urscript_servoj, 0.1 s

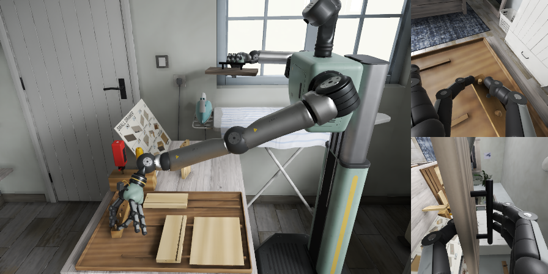R joints 95 115 -93 119 -9 71 84, 373 -348 443, 26 96 -2, 1 2 100, 47, tips 0 -34 145, 23 30 146, 0 30 146, -23 30 147. L joints 59 1 -39 18 36 -60 143, 798 373 52, 36 68 -64, 89 -46 0, 17, tips 0 18 145, 23 -102 129, 0 -17 147, -23 -103 129. Torso joints 742. Base. Camera 453 1106 725, 4 -91 -42, -100 -4 -2
servoj([1.6655, 2.0102, -1.6249, 2.0783, -0.1602, 1.2308, 1.4578]) # right
rq_move(160) # right
set_thumb([0.000, -0.034, 0.145]) # right
set_index([0.023, 0.030, 0.146]) # right
set_middle([0.000, 0.030, 0.146]) # right
set_ring([-0.023, 0.030, 0.147]) # right
servoj([1.0265, 0.0208, -0.6826, 0.3182, 0.6265, -1.0556, 2.4996]) # left
rq_move(221) # left
set_thumb([0.000, 0.018, 0.145]) # left
set_index([0.023, -0.102, 0.129]) # left
set_middle([0.000, -0.017, 0.147]) # left
set_ring([-0.023, -0.103, 0.129]) # left
set_torso([0.742])
set_base([0.000, 0.000, 0.0000])

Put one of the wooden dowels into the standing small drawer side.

servoj([1.6674, 2.0070, -1.6239, 2.0777, -0.1598, 1.2284, 1.4615]) # right
rq_move(189) # right
set_thumb([0.000, 0.002, 0.131]) # right
set_index([0.023, 0.011, 0.140]) # right
set_middle([0.000, 0.010, 0.140]) # right
set_ring([-0.023, 0.011, 0.142]) # right
servoj([1.0254, 0.0204, -0.6765, 0.3049, 0.6039, -1.0454, 2.5204]) # left
rq_move(225) # left
set_index([0.023, -0.103, 0.129]) # left
set_middle([0.000, -0.015, 0.147]) # left
set_ring([-0.023, -0.102, 0.129]) # left
set_base([0.000, 0.000, 0.0001])
